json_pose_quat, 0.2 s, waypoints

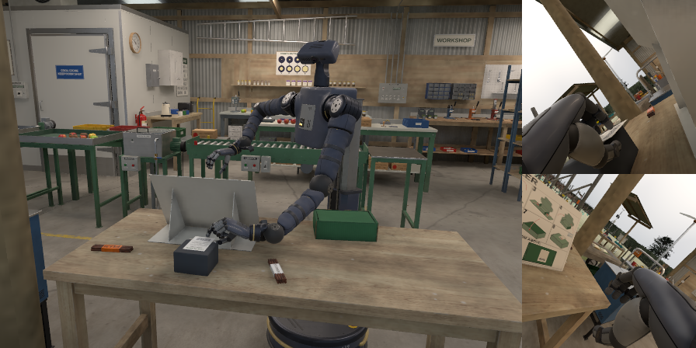R 468 -291 192, 48 12 -87, 84 23 50, 52, tips 15 13 124, 21 80 125, 4 80 125, -13 80 121, -28 82 109. L 665 303 77, 76 -30 -57, -53 21 -82, 10, tips 15 -29 124, 15 -65 125, 6 -43 73, -10 -40 65, -21 -39 59. Base. Camera 1022 1533 611, -39 -89 -23, -92 40 2
{"right": {"position": [0.468, -0.291, 0.192], "rotation": [0.158, 0.588, 0.767, 0.203], "gripper": 0.052, "thumb": [0.015, 0.013, 0.124], "index": [0.021, 0.080, 0.125], "middle": [0.004, 0.080, 0.125], "ring": [-0.013, 0.080, 0.121], "little": [-0.028, 0.082, 0.109]}, "left": {"position": [0.665, 0.303, 0.077], "rotation": [0.261, -0.499, 0.733, -0.382], "gripper": 0.010, "thumb": [0.015, -0.029, 0.124], "index": [0.015, -0.065, 0.125], "middle": [0.006, -0.043, 0.073], "ring": [-0.010, -0.040, 0.065], "little": [-0.021, -0.039, 0.059]}, "base": [0.000, 0.000, 0.000]}

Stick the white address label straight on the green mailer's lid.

{"right": {"index": [0.021, 0.079, 0.125]}, "left": {"position": [0.667, 0.303, 0.077], "gripper": 0.009, "thumb": [0.015, -0.029, 0.125], "index": [0.015, -0.064, 0.126], "middle": [0.006, -0.044, 0.074], "ring": [-0.010, -0.040, 0.066], "little": [-0.021, -0.039, 0.060]}}
